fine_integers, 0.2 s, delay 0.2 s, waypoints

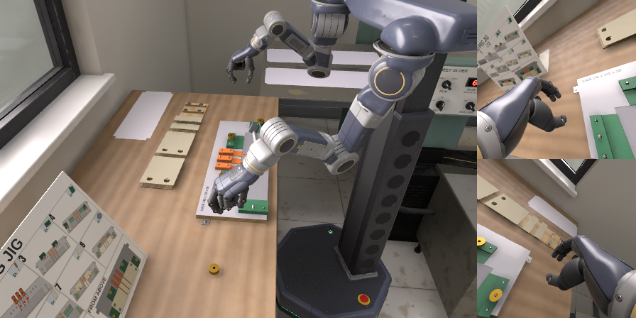R 342 -341 995, -1 0 -100, 94 -34 -1, 37, tips 15 21 125, 24 73 126, 6 72 125, -10 41 66, -21 39 59. L 473 239 913, -1 -1 -100, -100 -8 1, 39, tips 15 -20 125, 24 -74 125, 7 -74 125, -10 -40 66, -21 -39 59. Base. Camera 573 921 1578, -14 -79 -60, -99 17 1
34163,-34103,99488,-25698,-17998,59,3678,1536,2071,12460,2356,7260,12562,589,7236,12532,-995,4052,6584,-2132,3908,5925,47308,23891,91272,23049,-21188,-11,3875,1481,-2004,12452,2391,-7368,12528,672,-7391,12540,-1002,-4047,6566,-2119,-3863,5920,0,0,0

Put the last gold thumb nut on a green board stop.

34148,-34096,99511,-25643,-18014,111,3688,1511,2025,12465,2342,7176,12564,585,7215,12539,-1002,4068,6612,-2101,3910,5924,52583,34849,90632,28676,-12845,34,3872,1412,-2117,12454,2389,-7375,12526,670,-7398,12536,-1005,-4052,6585,-2087,-3865,5918,4,-2,6
